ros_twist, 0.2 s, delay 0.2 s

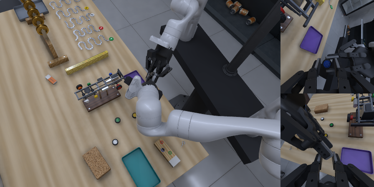R 464 -21 127, 56 43 -70, 37 -89 -26, 25. L 495 -2 134, -38 -67 -64, -60 -35 72, 35. Camera 744 364 828, -25 -41 -88, -91 40 7

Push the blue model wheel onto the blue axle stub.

right_twist: {linear: {x: -0.009, y: -0.018, z: 0.000}, angular: {x: 0.04, y: 0.13, z: -0.22}}
right_gripper: {position: 0.000}
left_twist: {linear: {x: 0.068, y: 0.041, z: 0.057}, angular: {x: 0.15, y: -0.30, z: 0.22}}
left_gripper: {position: 0.040}
